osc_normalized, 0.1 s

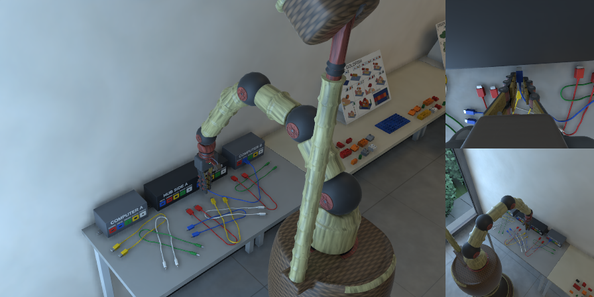R 680 46 51, 1 0 -100, 8 -100 0, 15. Base. Camera -592 879 1423, 65 -46 -61, -57 -82 3

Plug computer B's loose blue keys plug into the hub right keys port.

[0.003, -0.004, -0.005, -0.002, 0.006, -0.010, 0.86, 0.000, 0.000, 0.000]
